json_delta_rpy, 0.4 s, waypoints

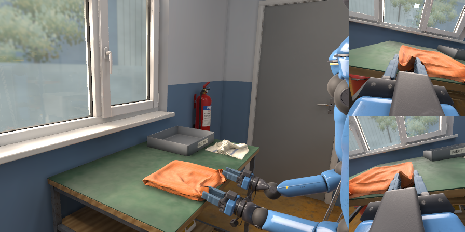R 513 -145 40, 99 -1 17, -1 -100 0, 37. L 515 96 40, 98 -2 18, -2 -100 0, 44. Base. Camera 186 983 546, 48 -86 -20, -87 -49 2

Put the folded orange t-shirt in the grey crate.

{"right": {"position": {"x": -4.2, "y": -0.3, "z": -0.3}, "grip": 0.46}, "left": {"position": {"x": -3.9, "y": 1.5, "z": -0.3}, "rotation": {"roll": -0.1, "pitch": 0.2, "yaw": 0.0}}, "base": {"forward": -0.2, "left": 0.0, "turn_left": 0.0}}
